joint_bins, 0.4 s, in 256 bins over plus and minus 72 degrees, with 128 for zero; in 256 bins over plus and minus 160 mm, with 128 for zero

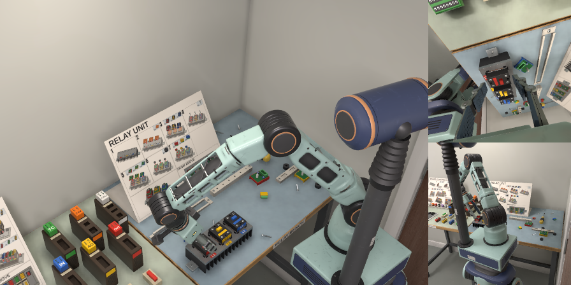R joints -53 40 11 91 -23 77 -22, 307 339 103, 5 -50 -87, 99 11 0, 70. Torso joints 365. Base. Camera -496 985 1382, 58 -49 -65, -62 -78 4

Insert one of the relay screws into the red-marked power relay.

128 126 128 127 128 131 127 130 128 128 128 128
